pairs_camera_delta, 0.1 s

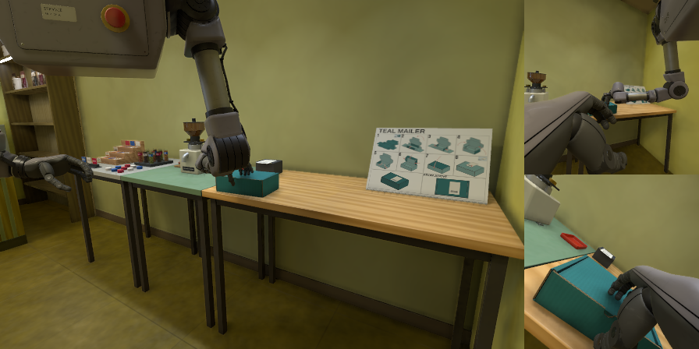R -103 13 1152, 18 85 49, 44 -52 73, 66, tips 15 6 124, 24 87 125, 5 88 126, -14 88 122, -37 87 110. L -539 20 790, 78 62 -6, -51 59 -62, 48, tips 15 -16 124, 23 -79 125, 5 -78 125, -14 -79 122, -35 -79 109. Base. Camera 1110, -2 -98 -21

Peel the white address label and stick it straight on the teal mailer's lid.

R: position x=+0 y=-2 z=-1 rotation rx=+4.0 ry=+0.7 rz=-1.9 grip=+1 thumb thumb_x=+0 thumb_y=+0 thumb_z=+0 index index_x=+0 index_y=+0 index_z=+0 middle middle_x=+0 middle_y=+0 middle_z=+0 ring ring_x=+0 ring_y=+0 ring_z=+0 little little_x=+0 little_y=+0 little_z=+0 | L: position x=+0 y=+0 z=+0 grip=+1 thumb thumb_x=+0 thumb_y=+0 thumb_z=+0 index index_x=+0 index_y=+0 index_z=+0 middle middle_x=+0 middle_y=+0 middle_z=+0 ring ring_x=+0 ring_y=+0 ring_z=+0 little little_x=+0 little_y=+0 little_z=+0 | base forward=+0 left=+0 turn_left=+0.0
